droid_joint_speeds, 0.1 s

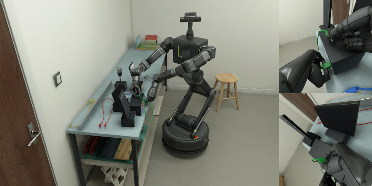R joints 55 20 -45 73 55 -52 93, 656 -28 120, 15 91 -39, 77 -35 -53, 5, tips 15 33 124, 15 62 125, 7 45 63, -10 42 55, -21 41 49. L joints 91 6 -120 81 -136 65 -37, 585 -12 28, 26 -31 -92, -79 -61 -2, 5, tips 18 -33 107, 18 -60 108, 6 -44 63, -10 -43 56, -22 -42 51. Torso joints 287. Base. Camera 1840 1257 1078, -60 -64 -47, -71 70 -5

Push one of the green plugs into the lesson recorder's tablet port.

[0.28, 0.01, 0.00, -0.06, 0.09, -0.20, -0.29, 1.00, 0.000, 0.000, 0.000, 0.000, 0.000, 0.000, 0.000, 0.000, 0.000, 0.000, 0.000, 0.000, 0.000, 0.000, 0.000, 0.04, 0.22, -0.07, 0.21, -0.16, -0.23, -0.10, 1.00, -0.016, 0.086, 0.084, -0.024, -0.097, 0.077, 0.000, 0.000, 0.031, 0.000, 0.008, 0.023, 0.010, 0.010, 0.010, 0.001, -0.002, -0.002, 0.00]
